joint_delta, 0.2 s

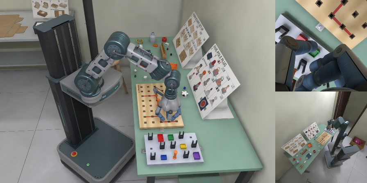R joints 42 -65 30 96 0 54 -14, 565 56 120, 0 0 -100, 80 61 0, 26, tips 0 -23 157, -15 0 130, 0 22 158, 23 0 97. Torso joints 579. Base. Camera 934 -705 1042, -45 60 -66, 80 60 1

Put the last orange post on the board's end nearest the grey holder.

R484591546425500530569499t500500500i498500498m500500499r501500502 B500500500
